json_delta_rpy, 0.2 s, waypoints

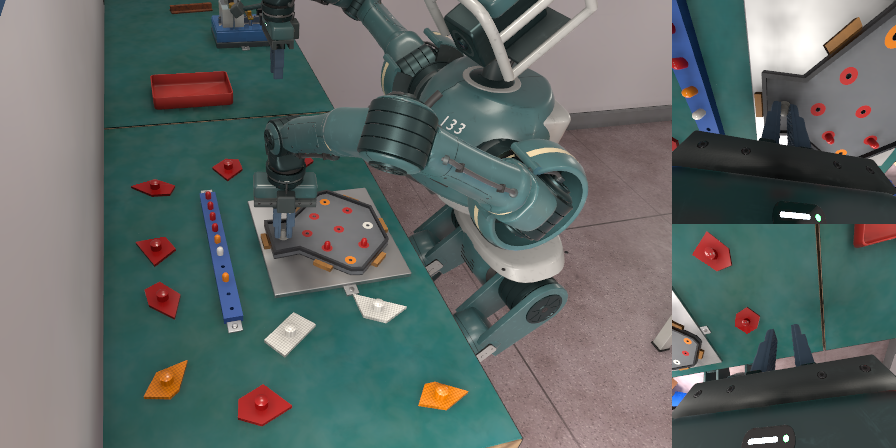R 328 -383 173, 0 0 -100, 1 -100 0, 22. L 394 3 36, 1 1 -100, -99 17 -1, 11. Base. Camera 588 813 762, -27 -72 -64, -96 28 8

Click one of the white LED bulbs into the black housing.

{"right": {"position": {"x": 0.8, "y": 0.0, "z": -0.7}, "rotation": {"roll": 0.0, "pitch": 0.1, "yaw": 0.0}}, "left": {"position": {"x": 0.0, "y": 0.0, "z": -12.0}, "rotation": {"roll": 0.0, "pitch": 0.2, "yaw": 0.0}, "grip": 0.00}}
